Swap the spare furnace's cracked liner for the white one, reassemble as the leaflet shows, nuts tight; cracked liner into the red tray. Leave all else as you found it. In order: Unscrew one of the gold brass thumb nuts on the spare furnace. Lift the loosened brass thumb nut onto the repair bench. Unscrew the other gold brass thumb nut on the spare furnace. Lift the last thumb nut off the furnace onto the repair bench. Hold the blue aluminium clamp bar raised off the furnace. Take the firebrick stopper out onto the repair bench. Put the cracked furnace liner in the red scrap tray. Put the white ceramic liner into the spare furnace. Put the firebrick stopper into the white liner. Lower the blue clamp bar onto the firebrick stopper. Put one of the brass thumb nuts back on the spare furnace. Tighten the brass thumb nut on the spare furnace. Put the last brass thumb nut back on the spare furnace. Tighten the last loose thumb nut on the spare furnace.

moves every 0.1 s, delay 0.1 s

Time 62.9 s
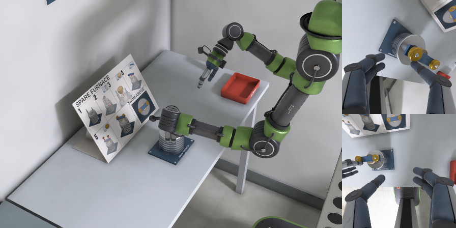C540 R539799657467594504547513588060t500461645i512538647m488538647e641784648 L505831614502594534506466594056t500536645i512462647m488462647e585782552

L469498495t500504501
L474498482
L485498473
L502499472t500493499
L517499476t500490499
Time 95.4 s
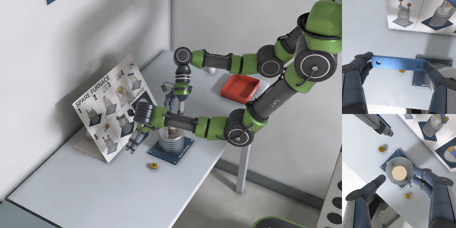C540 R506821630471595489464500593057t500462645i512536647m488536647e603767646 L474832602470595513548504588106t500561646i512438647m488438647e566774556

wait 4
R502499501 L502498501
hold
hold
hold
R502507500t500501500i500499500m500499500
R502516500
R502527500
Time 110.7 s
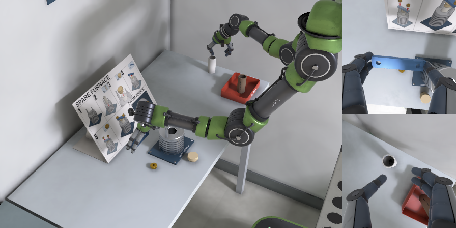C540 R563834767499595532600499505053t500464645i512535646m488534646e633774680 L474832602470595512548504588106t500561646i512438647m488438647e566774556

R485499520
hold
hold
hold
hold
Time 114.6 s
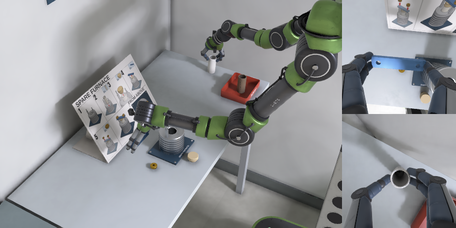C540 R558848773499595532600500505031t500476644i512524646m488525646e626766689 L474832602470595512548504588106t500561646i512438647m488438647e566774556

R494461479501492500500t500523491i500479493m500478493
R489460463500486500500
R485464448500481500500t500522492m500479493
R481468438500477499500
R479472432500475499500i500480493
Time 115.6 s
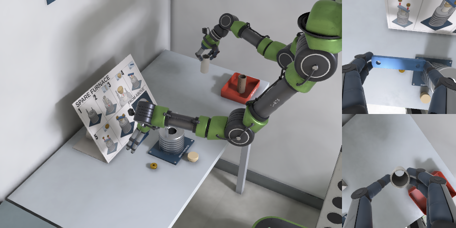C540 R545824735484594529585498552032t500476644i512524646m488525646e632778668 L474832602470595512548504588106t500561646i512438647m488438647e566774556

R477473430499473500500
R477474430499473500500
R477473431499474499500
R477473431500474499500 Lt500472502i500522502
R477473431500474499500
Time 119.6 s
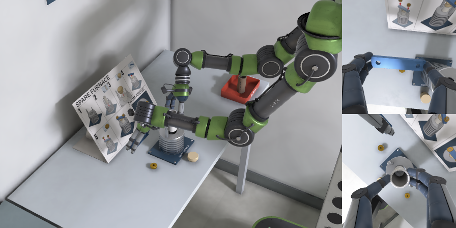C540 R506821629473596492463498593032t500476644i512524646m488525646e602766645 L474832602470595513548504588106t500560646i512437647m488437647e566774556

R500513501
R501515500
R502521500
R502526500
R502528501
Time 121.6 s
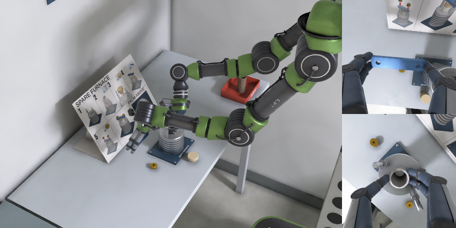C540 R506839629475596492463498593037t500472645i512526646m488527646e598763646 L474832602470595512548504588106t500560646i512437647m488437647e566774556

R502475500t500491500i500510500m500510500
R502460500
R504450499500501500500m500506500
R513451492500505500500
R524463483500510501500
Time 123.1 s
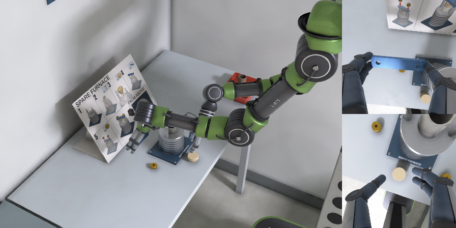C540 R529847611470595503510500600056t500463645i512536646m488536646e632782639 L474832602470595513548504588106t500560646i512437647m488437647e566774556

hold
hold
hold
hold
R501506500t500503500i500498500m500498500
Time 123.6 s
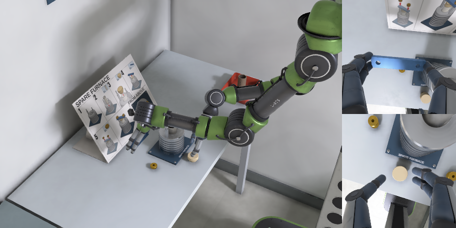C540 R529851611469595504512500599056t500463645i512536646m488536646e633782638 L474832602470595513548504588106t500560646i512437647m488437647e566774556

R501514500t500509499i500493500m500493500
R501523501t500504500i500497500m500497500
R501528501t500499500i500501500m500500501
R501528501t500496501m500502500
R502523501
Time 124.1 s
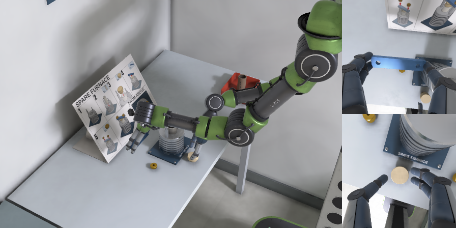C540 R529859611469595504512500599051t500466645i512534646m488534647e631782638 L474832602470595512548504588106t500560646i512437647m488437647e566774556

R502515501
hold
hold
hold
hold
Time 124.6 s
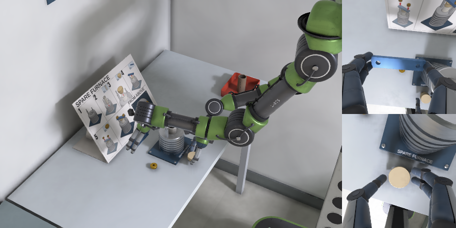C540 R529863611469595504512500599053t500464646i512534646m488534646e630781638 L474832602470595513548504588106t500560646i512437647m488437647e566774556

hold
hold
R501499500
R501499499
hold
hold
R501500500
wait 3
Rt500505500i500495500m500495500
hold
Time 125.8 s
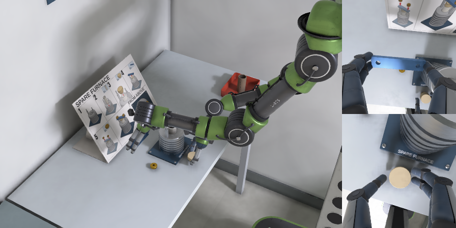C540 R529863610469595504512500599053t500465646i512534646m488534646e629781638 L474832602470595513548504588106t500560646i512437647m488437647e566774556

Rt500505500m500495500
Rt500504500i500496500m500496500
Rt500505499
Rt500516495i500489497m500488497
Rt500525491i500482495m500481495
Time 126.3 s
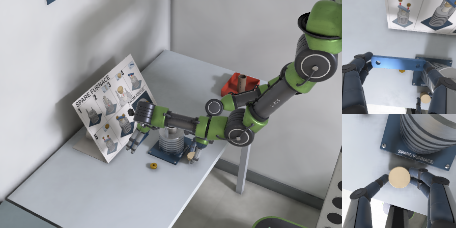C540 R529863610469595504512500599040t500471645i512529646m488529647e629781638 L474832602470595513548504588106t500560646i512437647m488437647e566774556

Rt500522492i500482495m500481494
R501493501t500520494i500483496m500482495
R501483501t500517494i500484496m500483495
R500470502500498500500t500516495i500486497m500484496
R499457503500496500500t500515496i500487497m500485496
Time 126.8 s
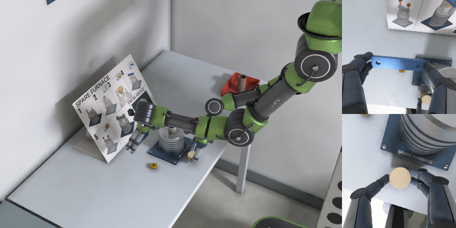C540 R529861611469595504512500599037t500474644i512528646m488528646e631782638 L474832602470595513548504588106t500560646i512437647m488437647e566774556

R496446505500492500500t500514496m500486496
R493438508500489499500
R490433510501485499500t500513496i500488497m500487497
R488431512501484499500
R484433516501482499500
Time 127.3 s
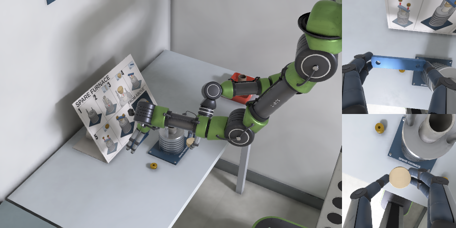C540 R526839613469595500499500600038t500473645i512528646m488528646e629781639 L474832602470595513548504588106t500560646i512437647m488437647e566774556

R478436520501481499500
R470447527501480498500
R460462534501481498500
R458482536501483499500
R463502532501486499500
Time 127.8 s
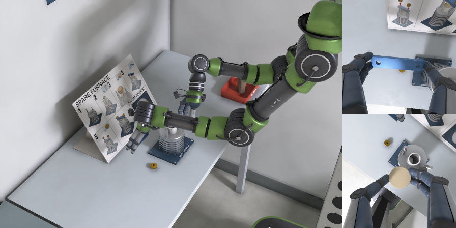C540 R517819621471596494476498597038t500473645i512528646m488528646e615775642 L474832602470595513548504588106t500560646i512437647m488437647e566774556

R475517523
R487525513500495500500
R496527506
R500525502
R502519500
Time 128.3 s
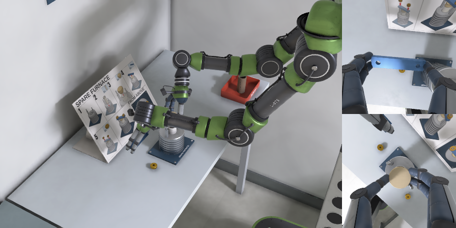C540 R506825629473596491463499593038t500473645i512528646m488528646e602766646 L474832602470595512548504588106t500560646i512437647m488437647e566774556

R502511500
hold
R501501500
hold
hold
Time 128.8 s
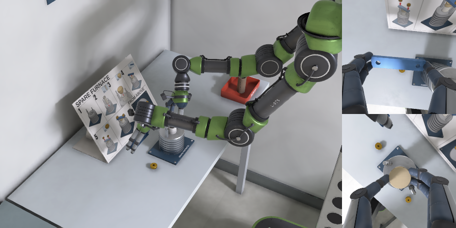C540 R506830629473596491463498593038t500473645i512528646m488528646e602766646 L474832602470595512548504588106t500560646i512437647m488437647e566774556

hold
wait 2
R502501501
R502504501
R502506501
R502507501
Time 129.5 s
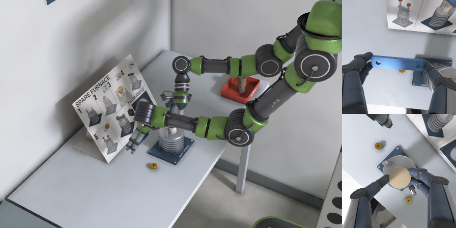C540 R507831629473596491464498593038t500473645i512528646m488528646e602766646 L474832602470595513548504588106t500560646i512437647m488437647e566774556

R502506500
R502506500
R502506500
R502507500
R502507500
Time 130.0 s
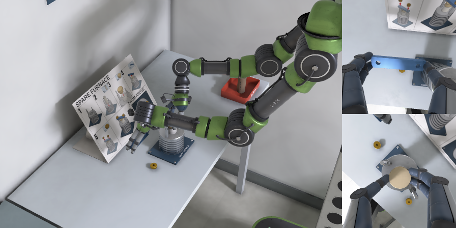C540 R507834629473596491464498593038t500473645i512528646m488528646e601766646 L474832602470595513548504588106t500560646i512437647m488437647e566774556

R502507500
R502507500
hold
R502499500t500513497i500487497m500486496
hold
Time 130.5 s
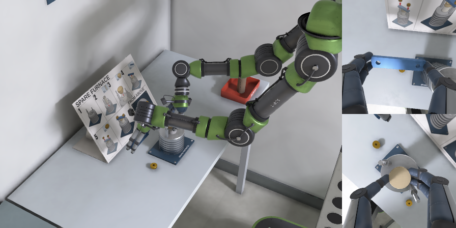C540 R507835629472596491464498593038t500473644i512528646m488528646e601765646 L474832602470595513548504588106t500560646i512437647m488437647e566774556

hold
hold
Rt500515496
hold
Rt500514496i500488497m500487497
Rt500507499i500494499m500494499
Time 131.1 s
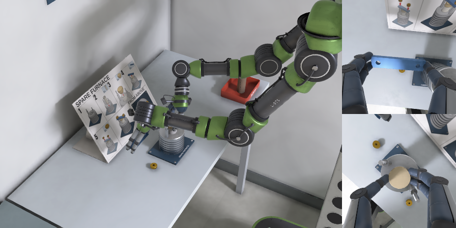C540 R507835629473596491464498593039t500472645i512528646m488528646e601765646 L474832602470595513548504588106t500560646i512437647m488437647e566774556

Rt500499500i500500501m500501500
Rt500498500i500502500m500502500
Rt500497500i500503500m500503500
R501493501t500497500i500503500m500503500
R501482501t500494500i500506500m500506500
R502468501t500494500m500505500
R505456502500501499500
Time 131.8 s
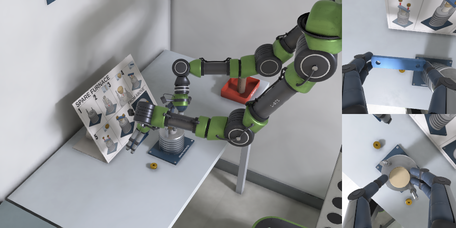C540 R506831629473596491464498593051t500465645i512534646m488534646e602766646 L474832602470595513548504588106t500560646i512437647m488437647e566774556

R512457506500506498500i500502500
R523467513500512496500
R531485519499518494500
R534501521499521493500
R534515521499523492500 L507495504499500499500
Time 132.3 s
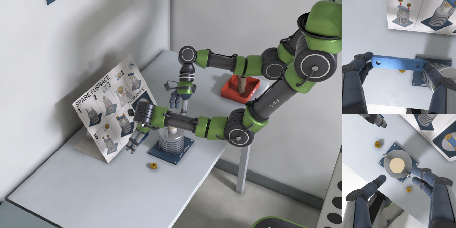C540 R513820633476597494476500597055t500464645i512535646m488535646e608770646 L474832602470595513548504588106t500560646i512437647m488437647e566774556

R532523520499523492500 L514490510498500497500
R530529519499523492500 L525482519497500494500
R529532518499523492500 L535475528496500491500
R528533518499523492500 L545470535496500489500t500475501i500523502m500521502
R528534517499523493500 L550467539495500487500
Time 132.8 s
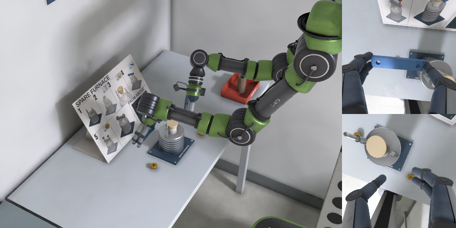C540 R526831642487599499510502599055t500464645i512535646m488535646e621778648 L483826609478597509548503588106t500560646i512437647m488437647e569775559

R528534517499523493500 L554468541495500486500
R528535517499523493500 L555471543494500485500
R526535516500522493500 L552482540495500486500
R525536516500521493500 L546496535495500489500
R520535513500517494500 L534508525497500492500
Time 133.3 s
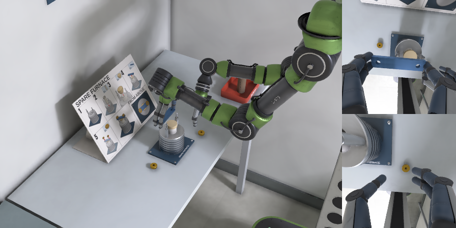C540 R536845648497600500540501592055t500464645i512535646m488535646e630781648 L504817625495600502548501587106t500560646i512438647m488437647e572775566

R514532508500512496500 L521515515
R508524504 L510514506
hold
hold
hold
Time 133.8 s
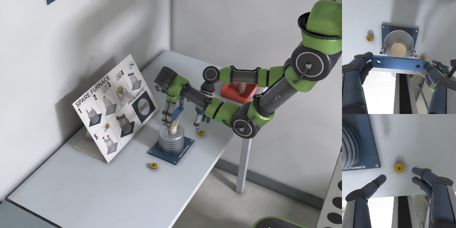C540 R540854650500600500550499587055t500464645i512535646m488535646e632782648 L509821629500600500549500587106t500560646i512438647m488437647e574776567

hold
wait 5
L500500499
L499501500
L498503501
L497504502
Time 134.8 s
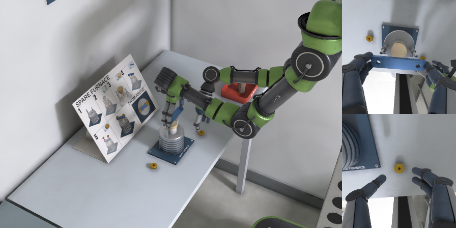C540 R540854650500600500550499587055t500464645i512535646m488535646e632782648 L509822628500600500549500587106t500560646i512438647m488437647e574776567

L496504502
L496504502
L496504502500501500500
L497505502
L498506501
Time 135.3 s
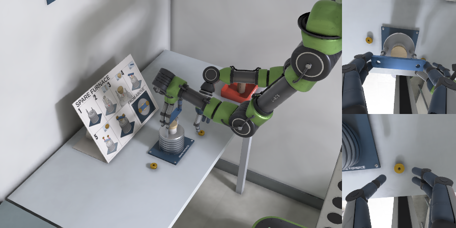C540 R540854650500600500550499587055t500464645i512535646m488535646e632782648 L507824629500600500549500587106t500560646i512438647m488437647e572775568

L499507500500500500500
L500507500
L501506500
L501507500
L501507500
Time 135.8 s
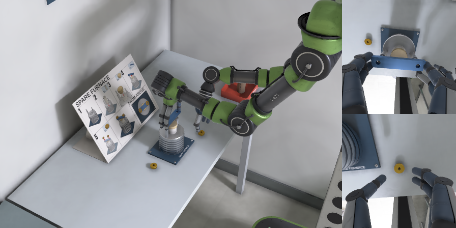C540 R540854650500600500550499587055t500464645i512535646m488535646e632782648 L506827630500600500549500587106t500560646i512438647m488437647e571774569

L501507500
L501507500
L501507499
L501507499
L501507499
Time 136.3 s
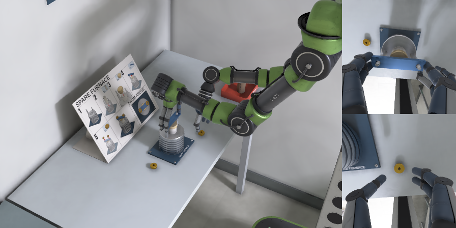C540 R540854650500600500550499587055t500464645i512535646m488535646e632782648 L506830630500600500549500587106t500560646i512438647m488437647e571774569

L502507500
L501499500
hold
hold
hold
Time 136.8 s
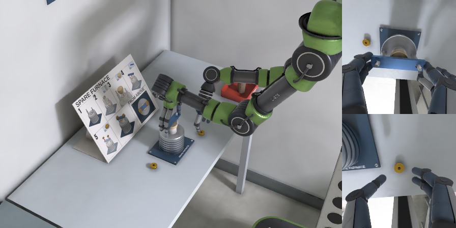C540 R540854650500600500550499587055t500464645i512535646m488535646e632782648 L506830630500600500549500587106t500560646i512437647m488437647e571774569

hold
L502499499
Lt500476502m500520502
L502502499t500477502i500522502
L502504500
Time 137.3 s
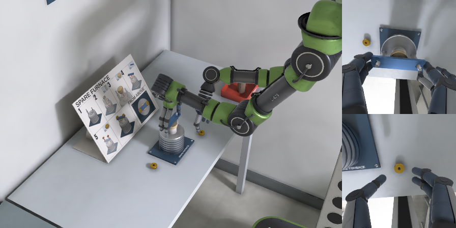C540 R540854650500600500550499587055t500464645i512535646m488535646e632782648 L506830630500600500549500587106t500560646i512437647m488437647e571774569

L502506500t500476501i500523502
L502507500
L502507500
L502506500
hold
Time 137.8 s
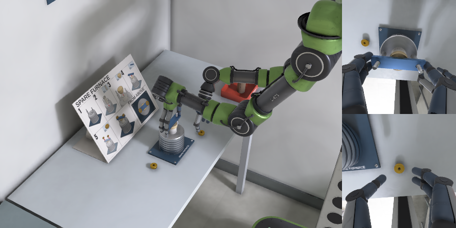C540 R540854650500600500550499587055t500464645i512535646m488535646e632782648 L506833630500600500549500587106t500560646i512437647m488437647e571774569

L501499499
hold
hold
hold
hold
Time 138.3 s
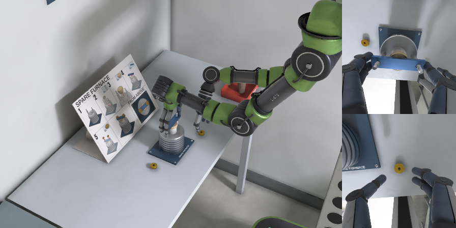C540 R540854651500600500550499587055t500464645i512535646m488535646e632782648 L506832630500600500549500587106t500560646i512437647m488437647e571774569

hold
R501506500t500505500i500495500m500496500 Lt500485502i500514502m500513502
R500513500 Lt500497501i500503501m500503501
R500521501i500495500m500495500 Lt500501500i500499500m500499500
R500526501t500504500i500495500m500496500 L501498500t500502500i500498500m500498500
R500525501t500504500i500496500m500496500 L501489500t500503500i500497500m500497500
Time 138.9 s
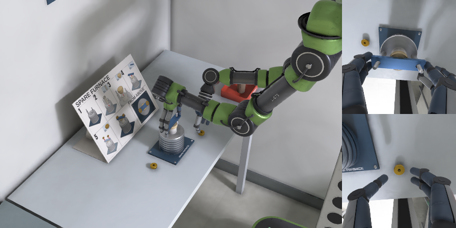C540 R540859651501600500550499587046t500468645i512531646m488531646e630781649 L506832630500600500549500587110t500563645i512436646m488436647e571774569

R500521500 L501478500t500506500i500495500m500495500
R500513500t500515496i500488497m500488498 L501467500t500507500
Rt500504500i500497500m500497500 L502462499t500504500i500498500m500499500
Rt500497501i500502501m500501501 L502470499
Rt500493502m500504501
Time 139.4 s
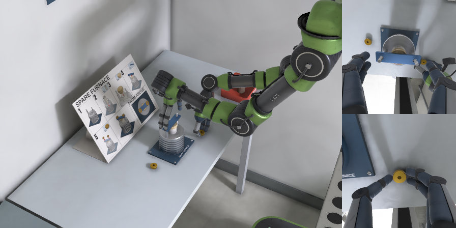C540 R539866651500600500550499587028t500478644i512523646m488524646e628781649 L506823630500600500549500587122t500570645i512431646m488431647e571774569

L501492500
Lm500499500
hold
hold
Rt500504500i500495500m500496500
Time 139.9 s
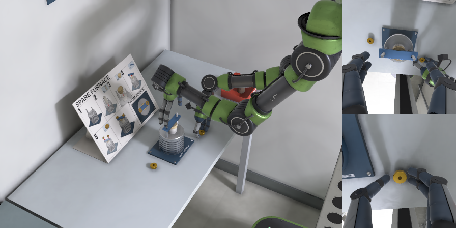C540 R539866651500600500550499587038t500472645i512527647m488527646e628781649 L506820630500600500549500587122t500570645i512431646m488431647e571774569

Rt500505500m500495500
Ri500494500
Rt500505500i500494500m500495500
Rt500501500i500499500m500499500
Rt500510497i500492497m500492498
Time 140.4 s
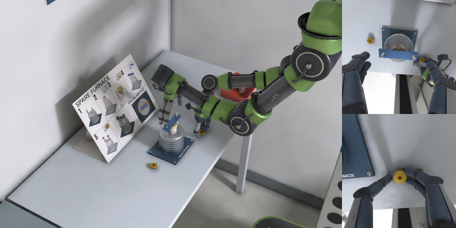C540 R539866651500600500550499587025t500478645i512520647m488521647e628781649 L506820630500600500549500587122t500570645i512431646m488431647e571774569

Rt500520492i500484494m500485495
Rt500525488i500480492m500480492
R501497500t500522490m500482493 L500500498
R501489500m500481493 L493500492501500502500
R500479499t500520492 L483501483502500505500
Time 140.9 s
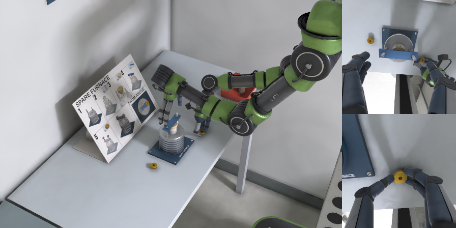C540 R539865651500600500550499587019t500482644i512518646m488519646e628781649 L506820629500600500549500587122t500570645i512431646m488431647e571774569

R497465497i500481493 L470505472504500509500
R492454494t500519492 L460509462505500511500
R485445490 L453515456505500513500
R480440487501500499500t500519492i500483494m500483494 L450520453506500514500
R476437486t500518492 L450523453506500515500
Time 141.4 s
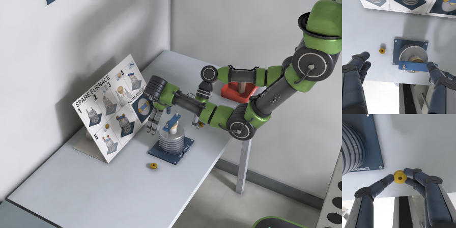C540 R536850649500600500550500587019t500482644i512518646m488519646e630781648 L492823618488599506549501587122t500570645i512431646m488431647e569774564

R475436485501500499500t500518493i500484494m500484494 L453523456506500514500
R474437485501500499500t500517493 L461520463504500512500
R473438483 L471515472503499510500
R470441482 L483509483
R467448481501500500500m500485494
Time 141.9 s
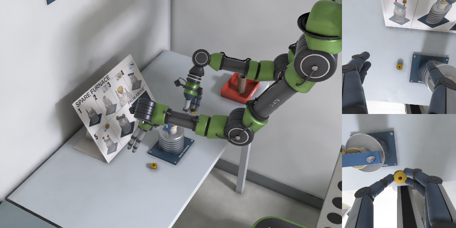C540 R524824642501600502550498587020t500482644i512518646m488519646e618777647 L475832603471595513548503587122t500570645i512431646m488431647e566774557

R468468481
R471490483
R481507488
R490513494500500500500
R497511498
